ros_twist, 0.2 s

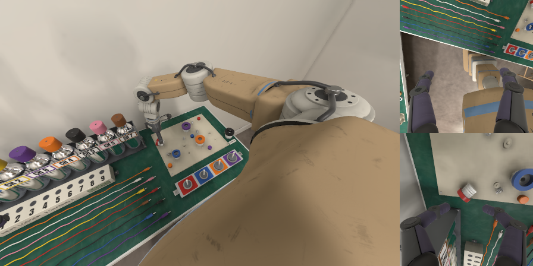R 530 -245 96, 18 0 -98, -94 30 -17, 60, tips 0 -39 138, 0 38 139. L 294 184 448, 0 0 -100, 0 -100 0, 126, tips 0 75 146, 0 -74 147. Base. Head -49 51. Camera 69 -58 664, 41 -48 -77, -76 -65 0

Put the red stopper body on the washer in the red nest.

right_twist: {linear: {x: 0.038, y: 0.003, z: -0.032}, angular: {x: 0.30, y: -0.05, z: -0.63}}
right_gripper: {position: 0.060}
right_thumb: {thumb_x: 0.000, thumb_y: 0.000, thumb_z: 0.000}
right_index: {index_x: 0.000, index_y: 0.000, index_z: 0.000}
left_twist: {linear: {x: 0.000, y: 0.000, z: 0.000}, angular: {x: 0.00, y: 0.00, z: 0.00}}
left_gripper: {position: 0.126}
left_thumb: {thumb_x: 0.000, thumb_y: 0.000, thumb_z: 0.000}
left_index: {index_x: 0.000, index_y: 0.000, index_z: 0.000}
cmd_vel: {linear: {x: 0.000, y: 0.000}, angular: {z: 0.00}}
head: {pan: 0.00, tilt: 0.00}
